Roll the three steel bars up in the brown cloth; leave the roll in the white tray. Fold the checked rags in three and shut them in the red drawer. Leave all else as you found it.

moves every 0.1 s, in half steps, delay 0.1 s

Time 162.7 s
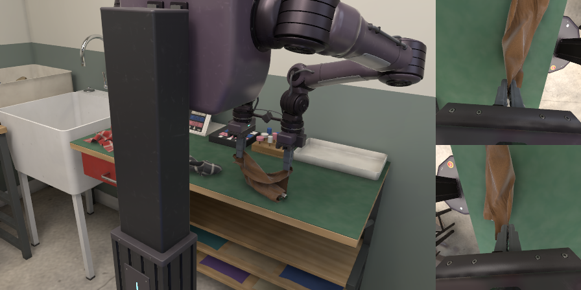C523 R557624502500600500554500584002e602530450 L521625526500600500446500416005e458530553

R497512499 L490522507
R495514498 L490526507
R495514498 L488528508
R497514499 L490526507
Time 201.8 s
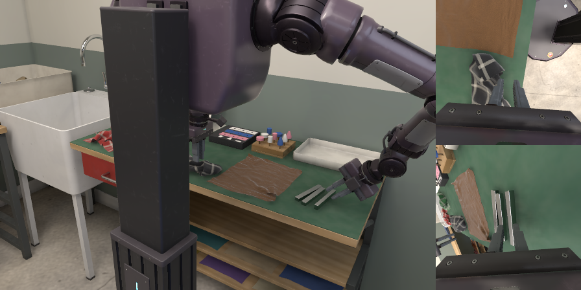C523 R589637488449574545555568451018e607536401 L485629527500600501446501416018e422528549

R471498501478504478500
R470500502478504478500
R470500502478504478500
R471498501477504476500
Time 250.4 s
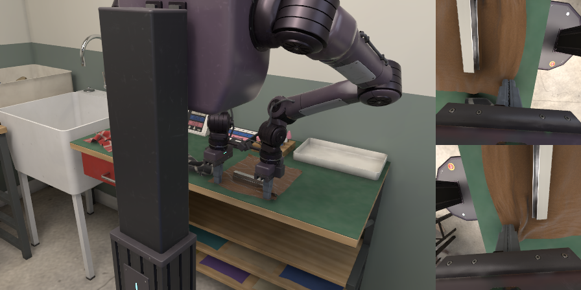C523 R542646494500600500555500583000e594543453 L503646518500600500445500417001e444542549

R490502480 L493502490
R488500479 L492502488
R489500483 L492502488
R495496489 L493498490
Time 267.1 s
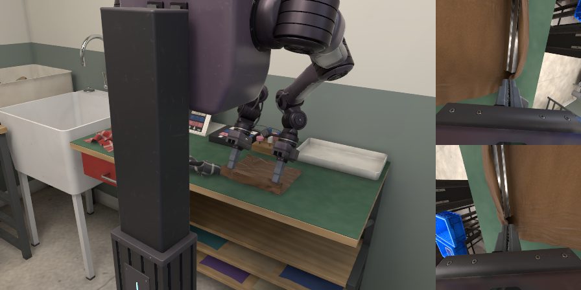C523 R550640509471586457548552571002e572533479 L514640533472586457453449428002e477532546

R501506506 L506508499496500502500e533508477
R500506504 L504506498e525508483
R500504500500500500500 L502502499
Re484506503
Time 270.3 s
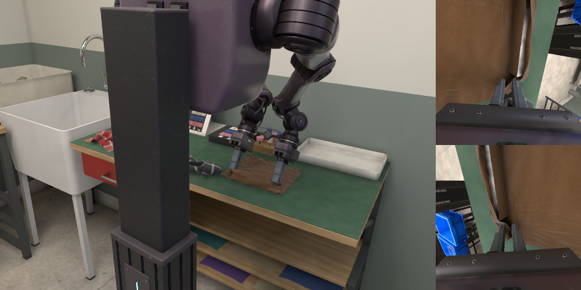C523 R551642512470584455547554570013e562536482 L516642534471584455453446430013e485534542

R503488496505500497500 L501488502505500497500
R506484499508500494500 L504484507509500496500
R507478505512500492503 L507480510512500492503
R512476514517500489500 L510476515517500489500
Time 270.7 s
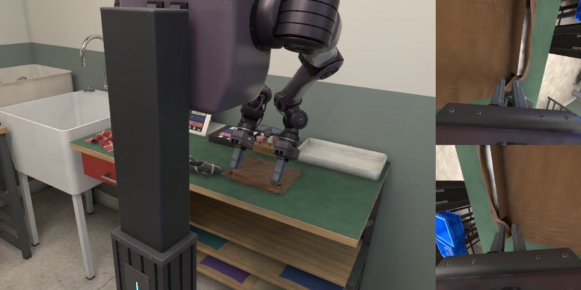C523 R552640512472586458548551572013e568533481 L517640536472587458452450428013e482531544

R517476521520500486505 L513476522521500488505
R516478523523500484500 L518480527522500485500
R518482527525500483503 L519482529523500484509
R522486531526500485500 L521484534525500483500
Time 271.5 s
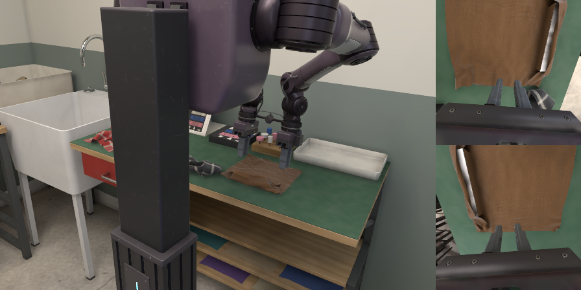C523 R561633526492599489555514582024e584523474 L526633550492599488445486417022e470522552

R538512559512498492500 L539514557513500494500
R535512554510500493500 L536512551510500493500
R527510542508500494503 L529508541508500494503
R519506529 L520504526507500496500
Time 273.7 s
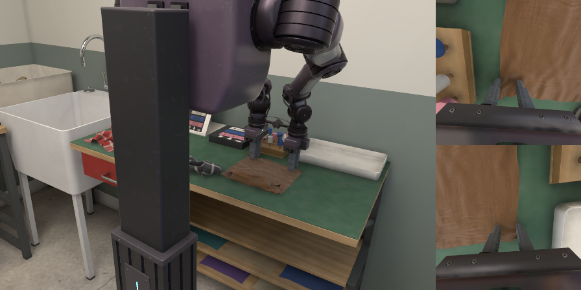C523 R573644545500600500555500583030e568532481 L539644568500600501445501417030e482530545

R497510495 L498510496
R499502494500500500497 L498504496500500500497
R499502494 L496502497500500500508
hold
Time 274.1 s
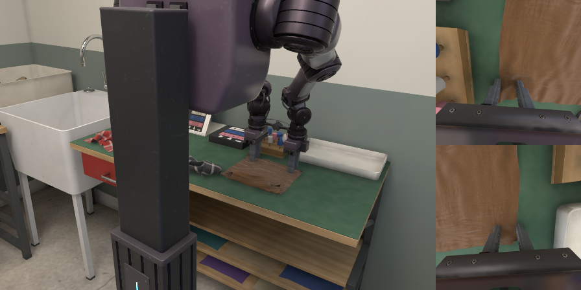C523 R572646545500600500555500583030e565535481 L539646568500600501445501417030e483532543

R499502494500500500496
hold
hold
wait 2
R498502492500500500497 L499502498500500500496
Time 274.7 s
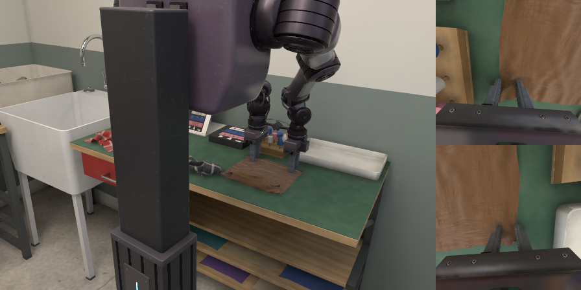C523 R572646545500600500555500583026e565535481 L539646568500600500445501417028e483532543

hold
hold
hold
L496502497
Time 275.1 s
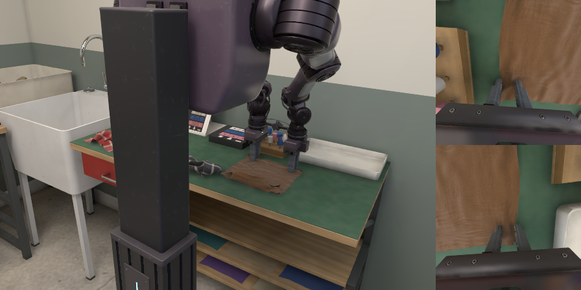C523 R572646545500600500555500583023e565535481 L539646568500600500445500417025e483532543

hold
R498502492500500500496 L496502497500500500495
L496502496
R497502490500500500491 L496502496501500502496
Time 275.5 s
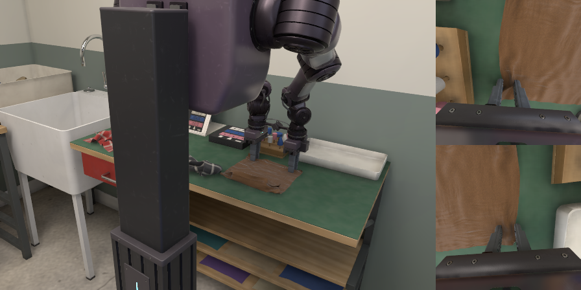C523 R572646545500600501555499583023e565535481 L539646568501600500445500417020e483532543

R495502489 L495502494e508498494
R495502489500500500497 L494502492500500500495
R494502487 L494502492
R496502487500500500497 L494502492500500500497
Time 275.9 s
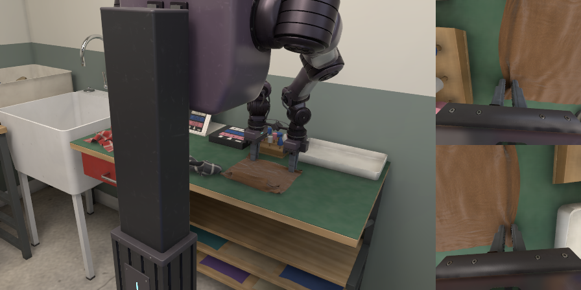C523 R572646544500600501555499583012e567534481 L538646568500600500445501417012e482531544

R494502487
R495502489498502501497 L494502492500500500497
R494502487 L493502490
R494502487 L494502492
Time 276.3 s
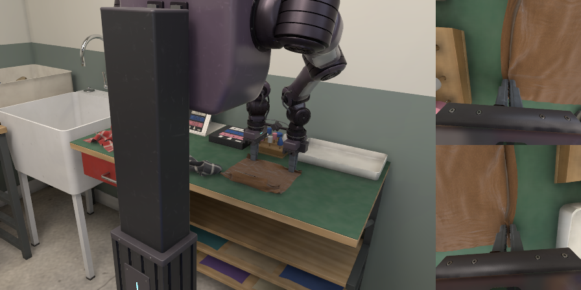C523 R572646544501600501556499583007e568534481 L538646567501600501445501417002e482531544

R494502487 L493502490
R493502486 L491502491
R493502486 L491502491
L493502490
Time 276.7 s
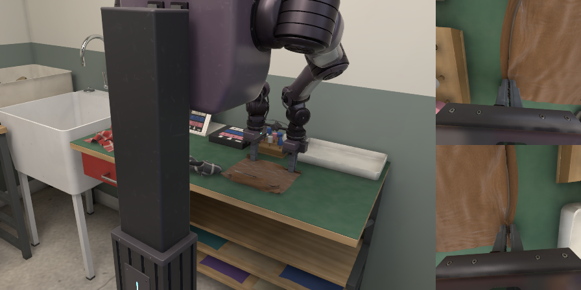C523 R571646543501600501556499583006e569533480 L538646566501600501445501417002e481530545

R496502487
hold
hold
hold
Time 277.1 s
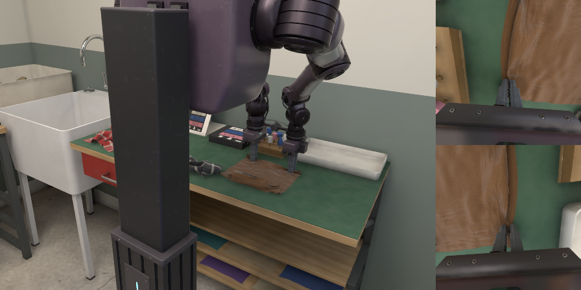C523 R571646543500600501556499583007e570533480 L537646566501600501445501417002e480530545

R496498491 L494498492
R495492489 L493492490
R494480487500500500500 L492480488
R494466487502500499500 L491468487502500499500
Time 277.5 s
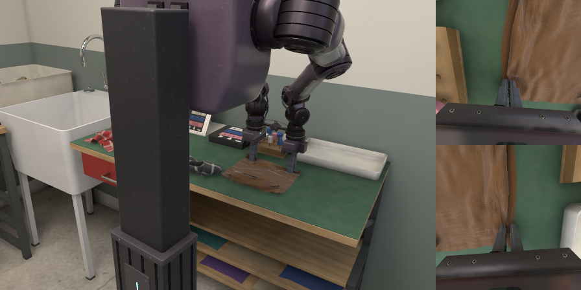C523 R570645542500600500556500583006e571533480 L537645565500600500445501417002e479530546

R491456482504500498500 L487456482
R487452478504500498500e539460488 L484450477504500498500
R483446470505500497500 L482446473505498497500
R479442466504500496500 L479444466505500497500
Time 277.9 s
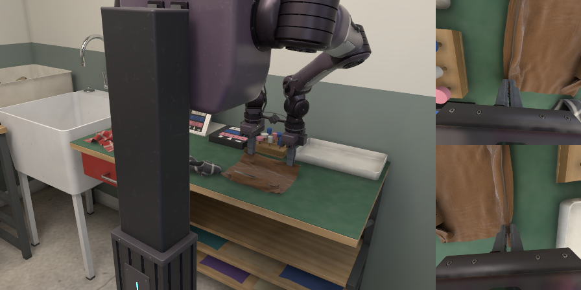C523 R567634537502600504556496583006e584522475 L533634560502600504445504416002e470522552

R477442462504500496500 L475444463506500495500
R474444461507500496500 L474444461506500495500e461466515
R472446456507500496500 L472446456507500496500e468466511
R469448451506500495500 L469448451507500496500e469472509
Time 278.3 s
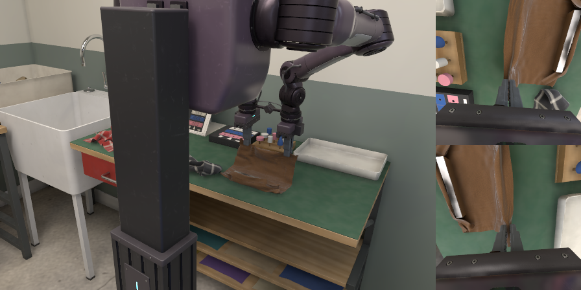C523 R563623530505600508556490583006e590516470 L529623553505600508445510417002e463516555

R466452450506500495500 L465452448507500496500e468478507
R465456446507500496500 L465456446506500495500e470482503
R463464443506500495500 L464464444508500494500
R460472442508500494500e506484495 L462472441509500496500
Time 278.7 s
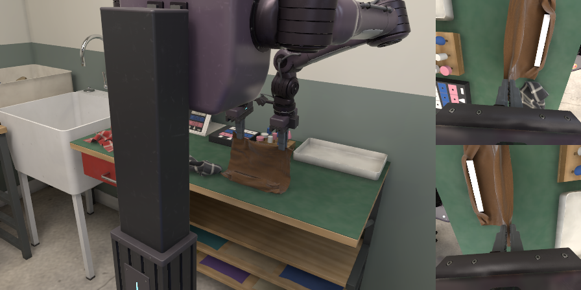C523 R555613519509599514555484582006e596510465 L521613542509599514446517418002e454510557

R459482440508500494500 L461482439507500496500
R460490437506500495500 L460492437507500496500
R460502437507500496500 L458504438507500496500
R460514437507500496500 L460512437508500494500e513516500
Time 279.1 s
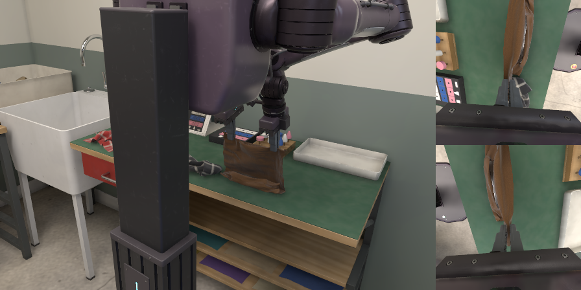C523 R546609506513597520554476581006e597508464 L512609528513597520446524419002e452510557

R459524440506498495500 L461522439506500495500e521522497
R462532445506498495500 L463532443507500496500
R466540450504500496500 L466540450507500496500
R471544454504500496500 L472544456505500497500
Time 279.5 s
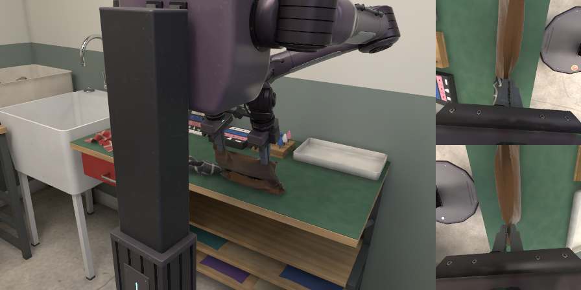C523 R538615493516595525553470579006e593514469 L504615516517595525448530420002e456516556

R475548463505500497500e470542517 L477550462504500498500
R479552470504500498500e475540512 L482552469504500498500
R486554476504500498500e478538506 L484554477504500498500
R488554479 L488552479
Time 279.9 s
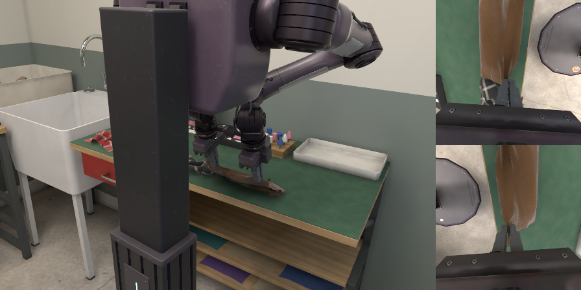C523 R533627486519594528552466578006e586524473 L499627509518594528448534421002e462527553

R490550485 L490550485e494526492
R493546490e497536486 L495546489e484524495
R497538495e508538476 L497538495e479520495
R498530496e513534471 L498530496e480518496
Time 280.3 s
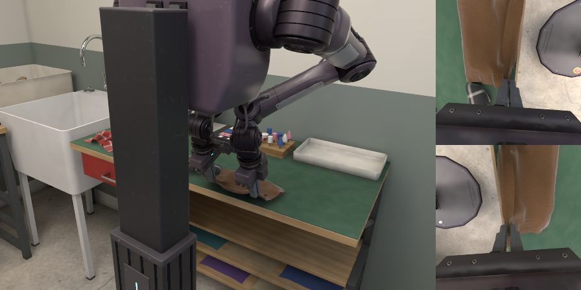C523 R531638483519594529552466578006e583533472 L498638506518594529448534422002e461534551

R501520497e511524477 L499520498e483510497
R501512497500500500500e508514485 L500510496e488506499
Re503506492 L501504497501500497500e496502500
hold
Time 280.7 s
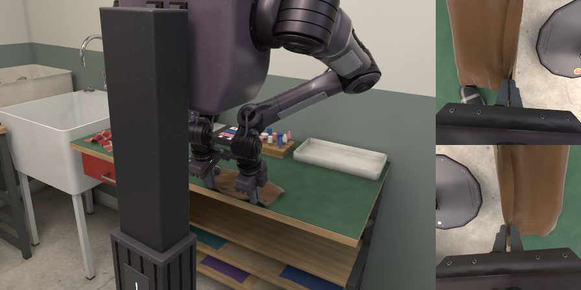C523 R531642483519594528552466578006e585539467 L498642506519594529448534422002e457537550

L499498498
hold
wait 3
R498500501 L502500499
hold
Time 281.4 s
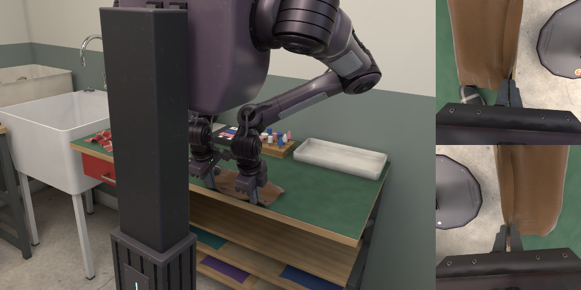C523 R531642483519594528552466578006e585539467 L498642506519594529449535422002e457537550

hold
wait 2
R497498495500500500514 L496498493500500500518
R496498491 L496498491
hold
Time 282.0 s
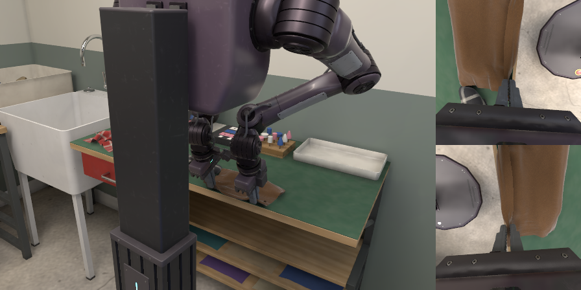C523 R531642483519594528552466578006e585539467 L498642506519594529449535422002e457537550

hold
hold
R499500498 L499500498
hold
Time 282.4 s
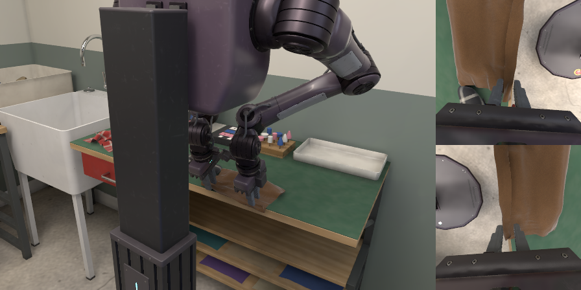C523 R531642483519594528552466578020e585539467 L497642505519594529449535422020e457538550

hold
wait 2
R498494496 L501494497
R498486496500500500504 L500486496500500500504
R499478498 L498478496
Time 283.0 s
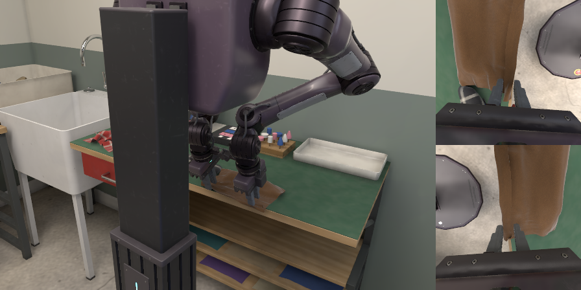C523 R530641483519594528552466578020e585540467 L497641505519594529449535422020e457538550

R501474502499500503511 L502474499496500502511
R506474513497500508500 L512474507492500502500
R511476526494498514517 L522474518485500501520e486456516
R515480539490496521500 L536480527478502500500e481442520
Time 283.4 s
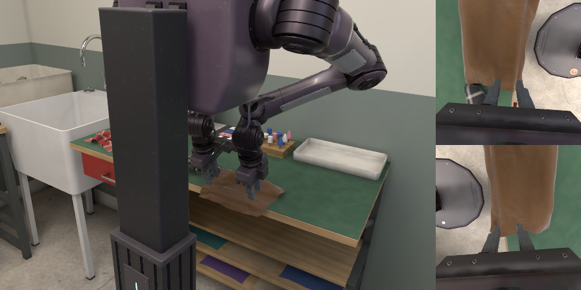C523 R531636485515595527553470579038e588536466 L499636506519595524448531420037e453536551

R519484553487496524509 L545486533473502500508
R523488560486496527500 L548488539470502502500
R523488560489496528507e529464477 L549488541470502502508
R519492557490496525500 L547490537473500500500
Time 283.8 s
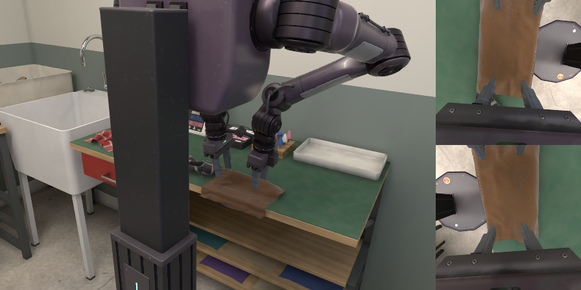C523 R536633497496598517555488583054e597526460 L509633515518598504447513416055e448526555

R516498550492496520505 L542496531479500499504
R511502539495498512500 L537504524487500500500
R506506530496500506500 L529508517494500501500
R503508519 L518506509
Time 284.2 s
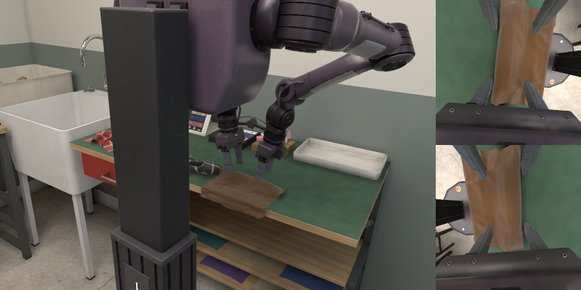C523 R539633508483598512554499584060e599523459 L518633522518598490447501415060e448523555

R501506511 L509506505
L503502501500500500500
R500500500
hold
